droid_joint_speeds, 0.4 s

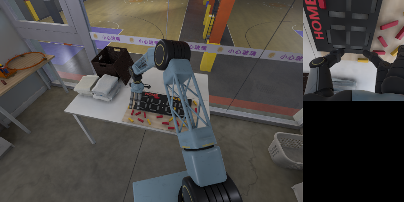R joints 0 58 16 77 -20 47 -134, 852 131 81, 1 0 -100, -91 41 -1, 55, tips 0 -40 176, 30 125 157, 0 38 178, -30 125 157. Torso joints 424. Camera 19 188 929, 67 -13 -73, -19 -98 0

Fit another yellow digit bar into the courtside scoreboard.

[-0.22, 0.05, 0.01, -0.04, -0.02, -0.02, 0.20, 0.63, 0.000, 0.000, 0.000, 0.000, 0.000, 0.000, 0.000, 0.000, 0.000, 0.000, 0.000, 0.000, 0.000]
